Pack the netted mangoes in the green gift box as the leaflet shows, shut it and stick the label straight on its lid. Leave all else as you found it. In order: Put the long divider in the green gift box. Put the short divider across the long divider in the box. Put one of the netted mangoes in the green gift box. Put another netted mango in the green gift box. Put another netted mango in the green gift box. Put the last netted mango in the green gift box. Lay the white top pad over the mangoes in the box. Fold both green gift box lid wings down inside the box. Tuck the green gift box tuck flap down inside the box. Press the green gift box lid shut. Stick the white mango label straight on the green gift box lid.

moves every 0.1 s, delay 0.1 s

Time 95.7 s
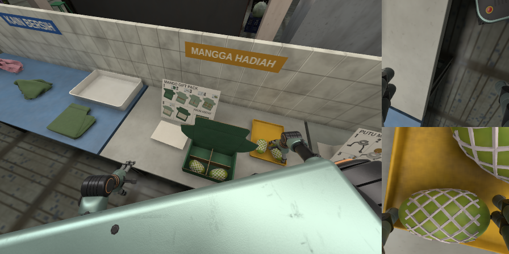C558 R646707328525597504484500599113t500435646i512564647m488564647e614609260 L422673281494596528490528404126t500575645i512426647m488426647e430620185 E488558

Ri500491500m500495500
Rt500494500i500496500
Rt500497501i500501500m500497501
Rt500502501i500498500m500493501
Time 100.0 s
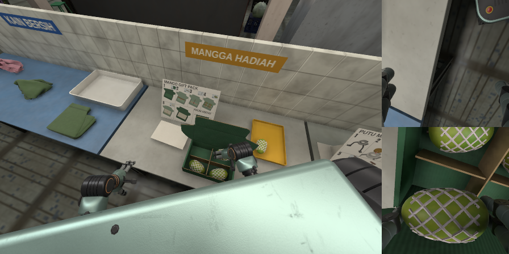C558 R551684316498596527400500492096t500440646i512552647m488553647e573626223 L422673281494596529490528404126t500575645i512426647m488426647e430620185 E488558

R504540510
R502540502
R500537498
R499530498
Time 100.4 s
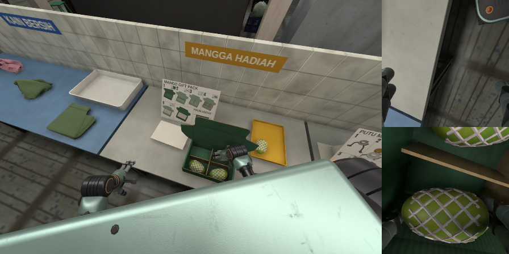C558 R552702318497596527400499491096t500440646i512552647m488553647e572627227 L422673281494596528490528404126t500575645i512426647m488426647e430620185 E488558

R499521498
R500512499t500506500i500496500m500495500
R501506499t500499500i500499500m500500501
Rt500498500i500502500m500501500
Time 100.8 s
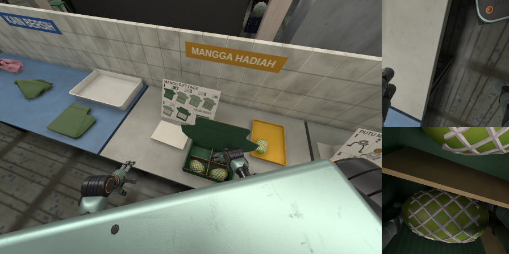C558 R552707318497596527400500491098t500438646i512552647m488554647e571628228 L422674281494596528490528404126t500575645i512426647m488426647e430620185 E488558

Rt500498500i500503500m500503500
R502499499t500497500i500504500m500503500
Rt500496500i500504500m500504500
Rt500496500
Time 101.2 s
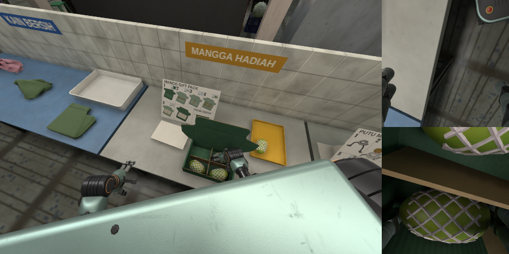C558 R552707318497596527400500491104t500436646i512556647m488557647e571628228 L422674281494596528490528404126t500575645i512426647m488426647e430620185 E488558

hold
Rt500498500
Rt500498499
hold
Rt500499499
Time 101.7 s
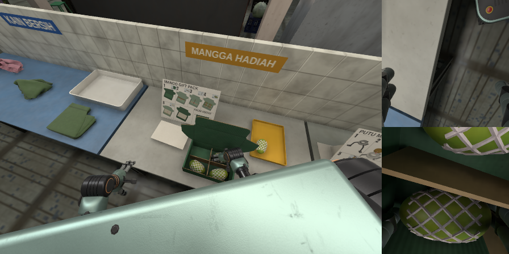C558 R552707318497596527400500491107t500434646i512557647m488559647e571628228 L422674281494596528490528404126t500575645i512426647m488426647e430620185 E488558

hold
hold
R501487499
R502474499
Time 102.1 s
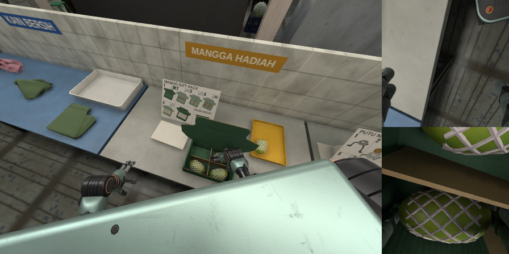C558 R552706318497596527400500491108t500434646i512558647m488559647e571628228 L422674281494596528490528404126t500575645i512426647m488426647e430620185 E488558

R502463499
R501458498500501500500t500495499i500506500m500506500
R502453495500503500500t500492499i500511500m500510500
R506453489500506500500
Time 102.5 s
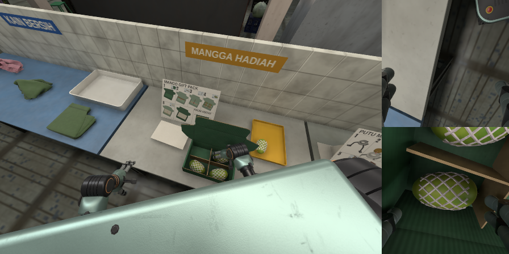C558 R553686317498596527400500494120t500429645i512566647m488566647e574626225 L422674281494596528490528404126t500575645i512426647m488426647e430620185 E488558

R518464473500514500500t500496500
R529479458500523500500t500502501
R539490453501532500500
R544496457501538500500
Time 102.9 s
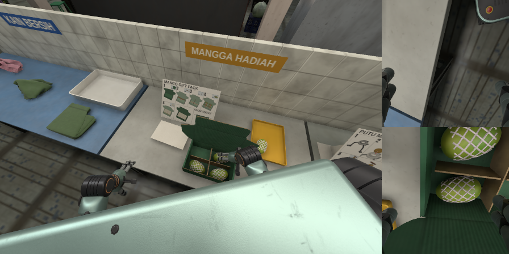C558 R564678303506596527403500523123t500429645i512569647m488569647e589616213 L422674281494596528490528404126t500575645i512426647m488426647e430620185 E488558

R546501466500541500500t500501500
R545503477500541500500
R544504485500541499500
R542505491500541499500
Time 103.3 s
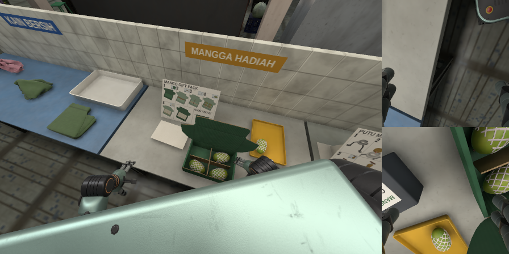C558 R585679291522596518437499578122t500430646i512569647m488569647e611601216 L422673281494596529490528404126t500575645i512426647m488426647e430620185 E488558

R542505496499542499500
R542505500500542499500
R542505505500541499500
R543505509500542500500
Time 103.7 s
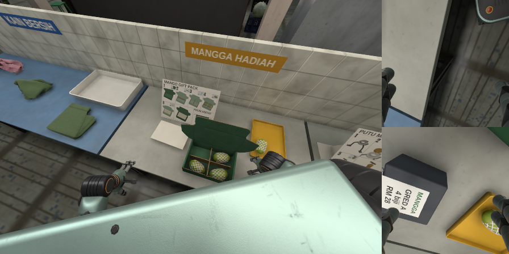C558 R601681291529596504485500599122t500430646i512569647m488569647e627590232 L422673281494596529490528404126t500575645i512426647m488426647e430620185 E488558

R544505517500542500500
R544506523500541499500
R545507533499537498500
R543506541499531499500
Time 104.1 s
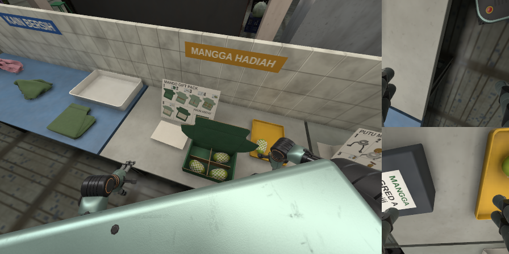C558 R620684300528595487542500591122t500430646i512569647m488569647e631586247 L422673281494596528490528404126t500575645i512426647m488426647e430620185 E488558

R536506550500520499500
R524506554500507499500
R506507557500496498500
R490507559500489498500
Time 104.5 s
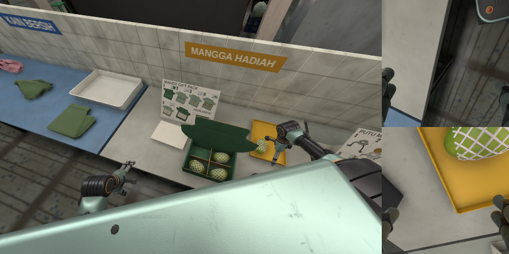C558 R630687323525595481557501582122t500430646i512569647m488569647e618604259 L421673281494596528490528404126t500575645i512426647m488426647e429620185 E488558

R480510549499491497500
R478513536
R484510519500499498500
R493503506
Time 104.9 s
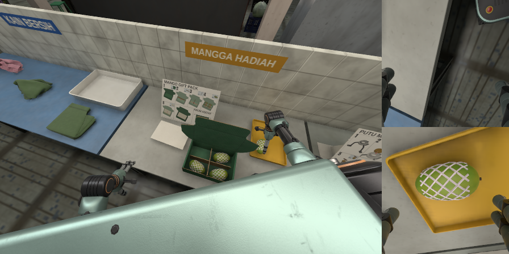C558 R624692338528594482551501586122t500430646i512569647m488569647e603615272 L422674280494596528490528404126t500575645i512426647m488426647e430620184 E488558

hold
hold
hold
hold
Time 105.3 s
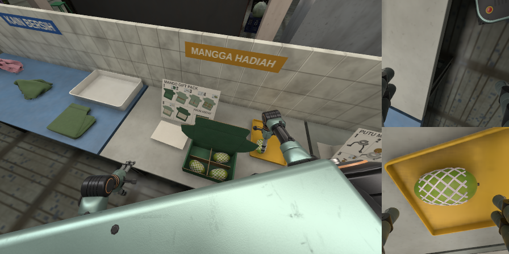C558 R623692339529594482551501586122t500430646i512569647m488569647e602615273 L422673281494596528490528404126t500575645i512426647m488426647e430620185 E488558

R499500500
R499500500
hold
hold
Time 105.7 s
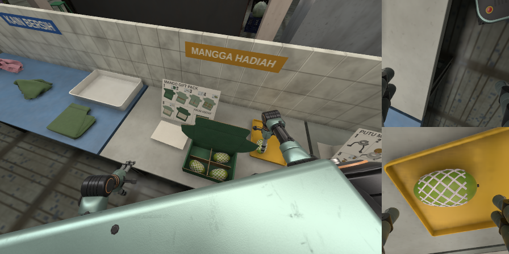C558 R623692339529594482551501586122t500430646i512569647m488569647e601615273 L422673281494596528490528404126t500575645i512426647m488426647e430620185 E488558

hold
R499512498501502500500
R499524498501503500500
R499528499500503499500
R499524500
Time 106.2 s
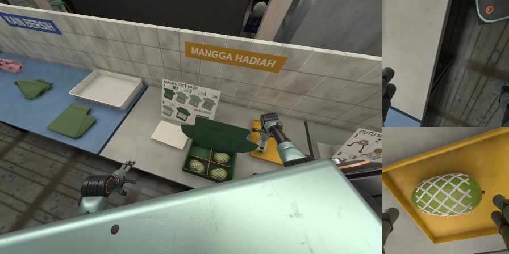C558 R623700339529594482554500584122t500430646i512569647m488569647e597617276 L422673281494596528490528404126t500575645i512426647m488426647e430620185 E488558

R500519499
R500514499
R500507499
hold
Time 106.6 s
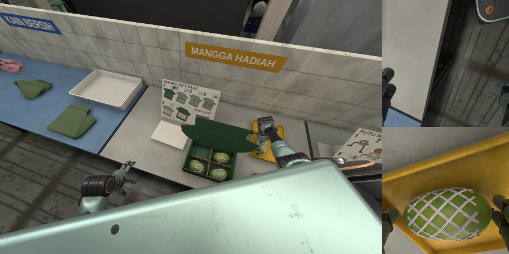C558 R623707339529594481554500584122t500430646i512569647m488569647e594618279 L422673281494596528490528404126t500575645i512426647m488426647e430620185 E488558

hold
Rt500504500i500496500m500496500
Rt500512500i500488500m500488500
hold
Rt500509500i500491500m500491500
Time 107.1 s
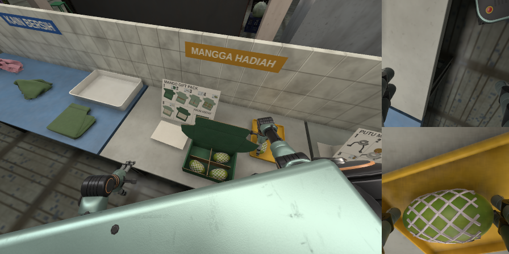C558 R623707339529594481554500584104t500438646i512559647m488559647e594618279 L422673281494596528490528404126t500575645i512426647m488426647e430620185 E488558

Rt500498500
Rt500497501i500499500m500499500
Rt500502502i500497501m500497501
Rt500508502i500494501m500493501
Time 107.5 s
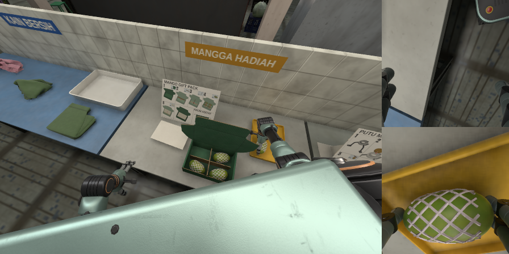C558 R623707339529594482554500584104t500437646i512557647m488558647e594618279 L422673281494596528490528404126t500575645i512426647m488426647e430620185 E488558

hold
Rt500510500i500491500m500490500
Ri500491500
Rt500510500i500490500m500490500
hold
Ri500493500m500493500
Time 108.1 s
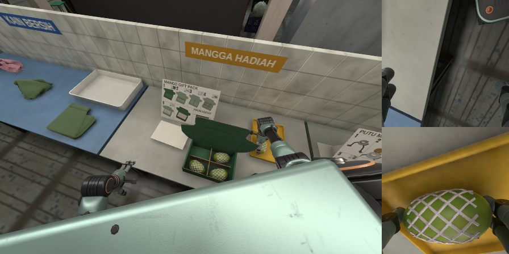C558 R623707339529594481554500584097t500440646i512554647m488554647e593618279 L422673281494596528490528404126t500575645i512426647m488426647e430620185 E488558

Rt500508501i500494500m500494500
Rt500506501i500496501m500496501
Rt500504501i500497501m500497501
Rt500502500i500498500m500499500
R500497499i500499500
Ri500498500
hold
Ri500498500
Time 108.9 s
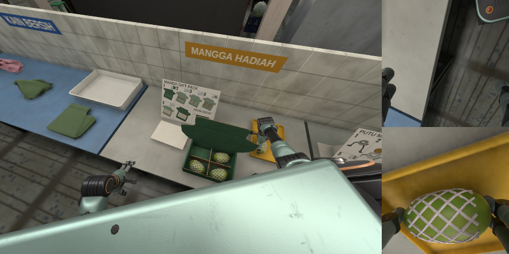C558 R623707339529594481554500584098t500439646i512554647m488554647e594618279 L422673281494596528490528404126t500575645i512426647m488426647e430620185 E488558

Rt500502500i500499500m500499500
R499491499t500506501i500496500m500496500
R500479499t500510502i500493501m500493501
R503468492t500511502i500492501m500492501
R507459481t500513501i500490500m500490500
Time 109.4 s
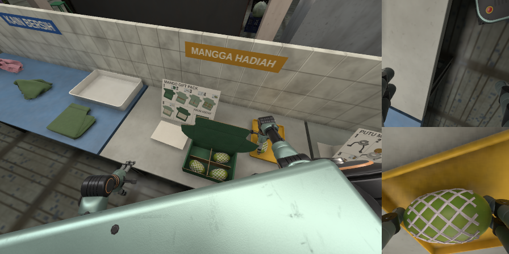C558 R624700338529594482554500584096t500441646i512554647m488554647e598617274 L422673280494596528490528404126t500575645i512426647m488426647e430620184 E488558

R508461465500498501500
R506471450500497501500i500490500m500490500
R499483441500496501500
R491487440500494502500
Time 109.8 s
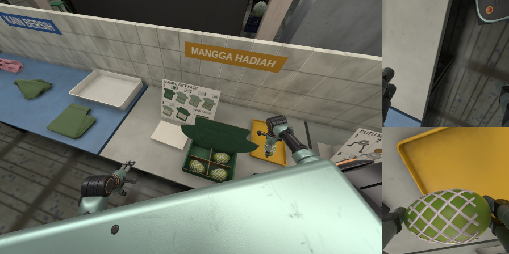C558 R626688320530594484550499586094t500442646i512553647m488553646e617606255 L422673281494596528490528404126t500575645i512426647m488426647e429620185 E488558

R482488440500493502500
R474489443500492503500
R466490444500490503500
R458490447500487504500
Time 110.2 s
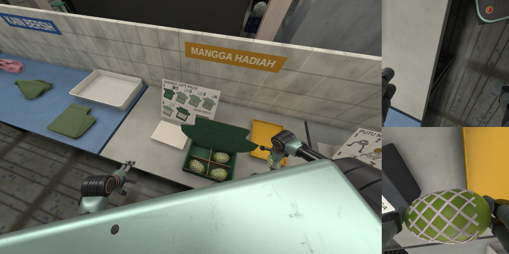C558 R616684296529595488539500592094t500442646i512553647m488553646e632584245 L422673281494596528490528404126t500575645i512426647m488426647e429620185 E488558

R453490453501486505500
R448490458501485505500
R448491467502485504500
R450491477502486504500
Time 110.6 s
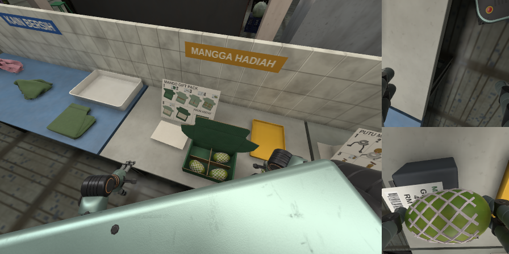C558 R598681280525597495520500598094t500442646i512552647m488553646e628586229 L422673281494596528490528404126t500575645i512426647m488426647e429620185 E488558

R454491485502487504500
R455492492502486504500
R456493499502486504500
R456493505503486504500
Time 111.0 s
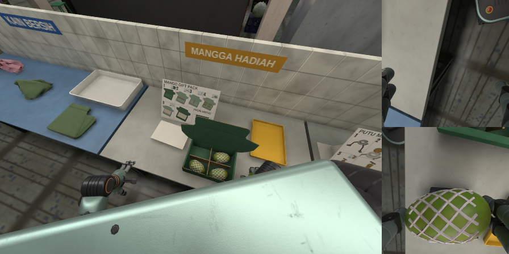C558 R579677275519598503500497600094t500442646i512552647m488553646e603602206 L422673281494596529490528404126t500575645i512426647m488426647e430620185 E488558

R456493516504484505500
R455493530505481506500
R462493544507479507500
R474495556509479508500
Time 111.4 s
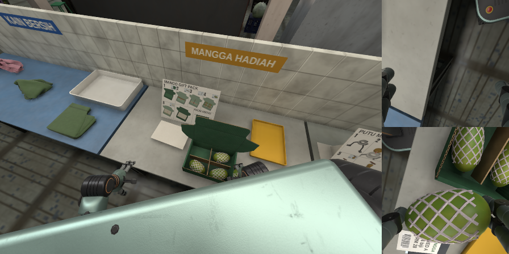C558 R559674287508599515473488595094t500442646i512552647m488552646e575614202 L422673281494596529490528404126t500575645i512426647m488426647e431620186 E488558

R487496557510480507500
R495496551510482506500
R498496534507488505500
R499497514504495502500
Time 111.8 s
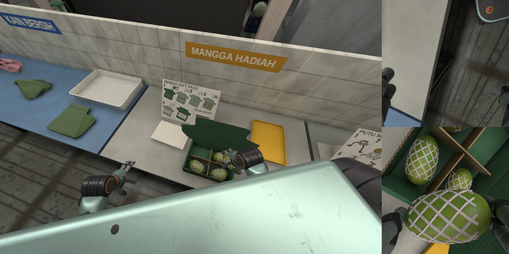C558 R554673306496596527453474584094t500442646i512552647m488552646e585620217 L422673281494596528490528404126t500575645i512426647m488426647e430620185 E488558

hold
hold
R500499499500500500500
hold
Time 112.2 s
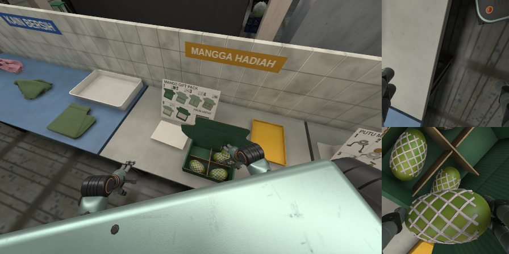C558 R554673309494596529451472583094t500442646i512552647m488552646e586620218 L422674281494596529490528404126t500575645i512426647m488426647e430620185 E488558

B500501500
B501506498
B503515496
B506526493
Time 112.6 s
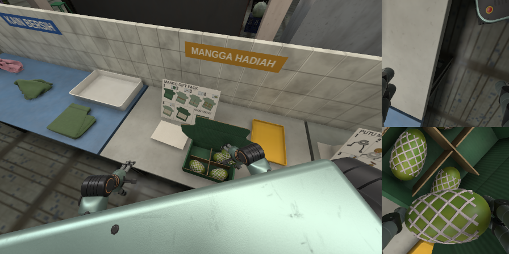C558 R553673309494596528451472583094t500442646i512552647m488552646e584620218 L421673281493596528490528404126t500575645i512426647m488426647e428620185 E488558

B509536491
B511545488
B512553486
B513560484
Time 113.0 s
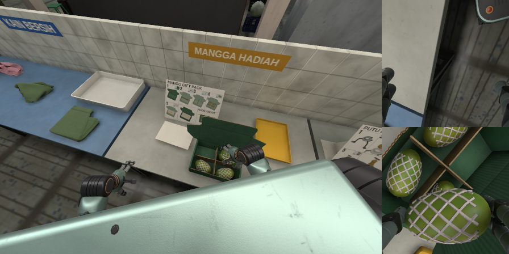C558 R554673308494596528451472583094t500442646i512552647m488552646e584620218 L421673281494596528490528404126t500575645i512426647m488426647e428620185 E488558

B514563483
R500499499 B516567482
B517568482
B516568482
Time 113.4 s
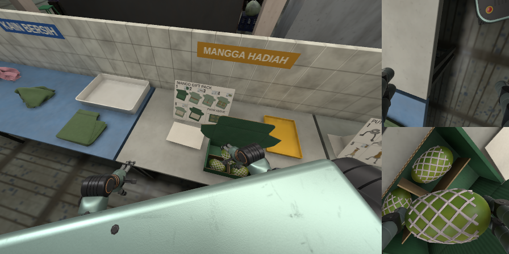C558 R554673309494596528451472583094t500442646i512552647m488552646e581620218 L421673281494596529490528404126t500575645i512426647m488426647e425620186 E488558

B515566482
B514561484
B514557485
B512550486
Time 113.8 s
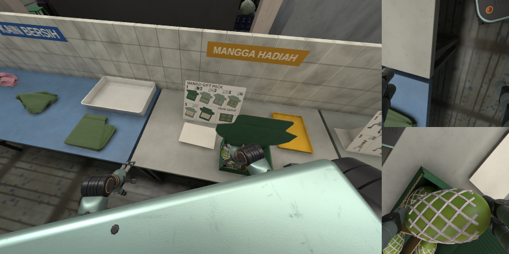C558 R555673309494596528451473583094t500442646i512552647m488552646e584620217 L422674281494596529490528404126t500575645i512426647m488426647e428620186 E488558

B509541488
B507532492
B505524494
B503512497
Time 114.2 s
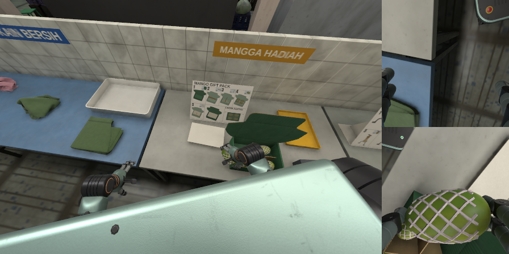C558 R555673309494596528451473583094t500442646i512552647m488552646e587620218 L422674281494596528490528404126t500575645i512426647m488426647e432620185 E488558

R503499499
hold
hold
hold
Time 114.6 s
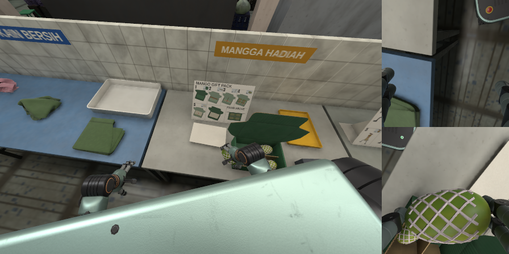C558 R554673308494596528451472583094t500442646i512552647m488552646e585620218 L422673281494596529490528404126t500575645i512426647m488426647e429620185 E488558

hold
hold
R514501508498495498500
R533504517495490495500
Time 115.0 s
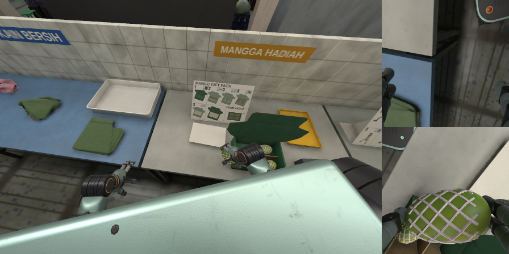C558 R557673310494596527449474582094t500442646i512552647m488552646e591619221 L422674281494596529490528404126t500575645i512426647m488426647e431620185 E488558

R547505525493486493500
R552504529492485492500
R552501529493485492500
R550501528494485491500
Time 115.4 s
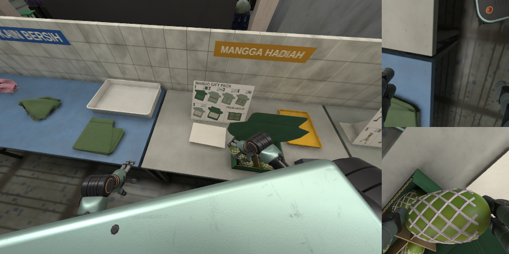C558 R576676320500599516431488571094t500442646i512552647m488552646e613610241 L421673281494596528490528404126t500575645i512426647m488426647e429620184 E488558

R543505524495486491500
R535509519496488492500
R520507510498493496500
hold
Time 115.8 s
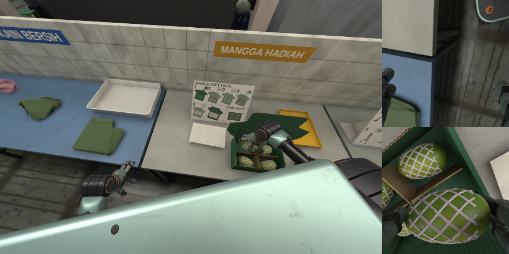C558 R592679329508599511419500559094t500442646i512552647m488552646e616607250 L422673281494596528490528404126t500575645i512426647m488426647e430620185 E488558

R500499499500499499500
hold
hold
R501514509501501500500
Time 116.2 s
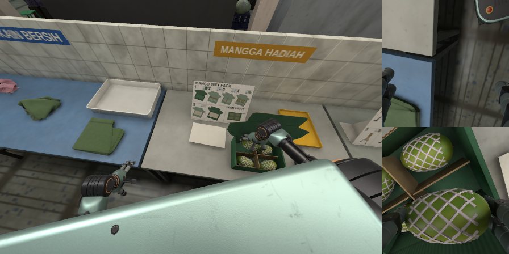C558 R592679329508599511419500558094t500442646i512552647m488552646e616608250 L422673281494596528490528404126t500575645i512426647m488426647e430620185 E488558

R503530517
R502540514
R500540505
R499538500
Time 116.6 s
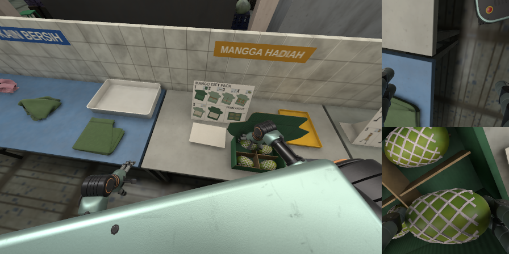C558 R593692334508599511419500559094t500442646i512552647m488552646e604618252 L422673281494596528490528404126t500575645i512426647m488426647e430620185 E488558

R499534499
R500525498
R500517498t500508500i500493500m500493500
R500508499t500503500i500498500m500498500
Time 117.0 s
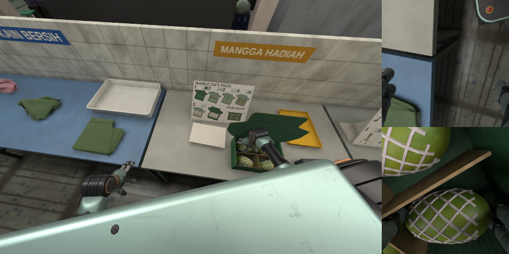C558 R593706334508599511419500559094t500442646i512552647m488552646e597622253 L422673281494596528490528404126t500575645i512426647m488426647e430620185 E488558

Rt500499500i500501500m500501500
Rt500498500i500503500m500503500
Rt500497500i500504500m500504500
Rt500497500i500504500m500504500
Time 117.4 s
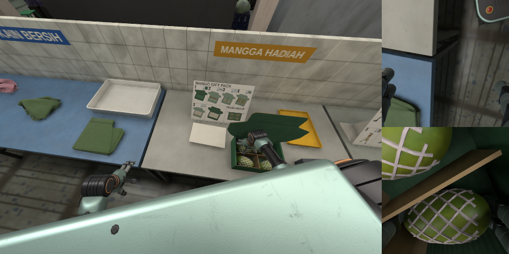C558 R593707334508599511419500559100t500439645i512555647m488555646e597622253 L422673281494596528490528404126t500575645i512426647m488426647e430620185 E488558

Rt500497500i500506500m500506500
Rt500499500i500504500m500504500
hold
Rt500501500i500502500
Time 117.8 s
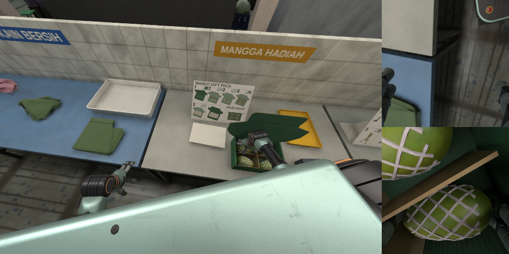C558 R593707334508599511419500559107t500436645i512559647m488560646e597622253 L422673281494596528490528404126t500575645i512426647m488426647e430620185 E488558

Rt500502500
hold
hold
R499486500t500502500 Lt500496500i500504500m500504500
R499472500 Lt500488500i500512500m500512500
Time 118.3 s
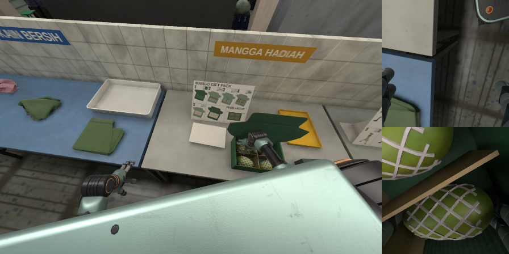C558 R593705334508599511419500559106t500437645i512561647m488560646e598622252 L422673281494596528490528404126t500574646i512427647m488427647e430620185 E488558

R499460500 Lt500488500i500512500m500512500
R499456498500501500500t500496500i500506499m500505500 Lt500490500i500511500m500511500
R493452494500504500500t500487500i500515499m500513500 Lt500493500i500511500m500511500
R484453489499508501500i500512500m500510501 Lt500494500i500511500m500511500
